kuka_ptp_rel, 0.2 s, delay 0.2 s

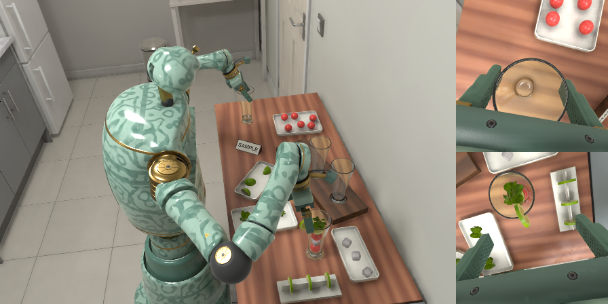R joints 91 67 -61 121 138 -130 -81, 441 -316 238, 18 1 -98, 0 -100 -1, 110. L joints 131 114 -116 128 98 -84 -139, 384 484 146, 51 0 -86, -1 -100 0, 79. Torso joints 286. Base. Camera 228 -1043 1083, 2 77 -64, 99 -9 -8

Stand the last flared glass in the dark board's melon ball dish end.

R: PTP_REL {A1 0.23, A2 -0.09, A3 -0.07, A4 -0.09, A5 0.20, A6 -0.17, A7 0.14}
L: PTP_REL {A1 0.89, A2 -2.56, A3 6.23, A4 0.11, A5 7.37, A6 -7.55, A7 5.14}
L: GRIP(69.5)
SET_torso({t1 -0.8})
